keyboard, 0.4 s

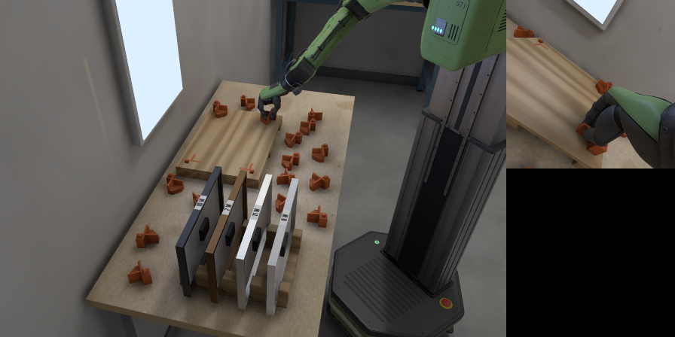R 52 899 1384, -4 100 2, -97 -4 24, 3, tips 15 37 124, 24 54 125, 7 54 126, -10 43 56. Base. Camera 972, 0 64 77, 100 0 0

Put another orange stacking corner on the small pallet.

> a1 r19 w1 e1 z10 thumb -1 -11 1 index 0 8 1 middle 0 9 1
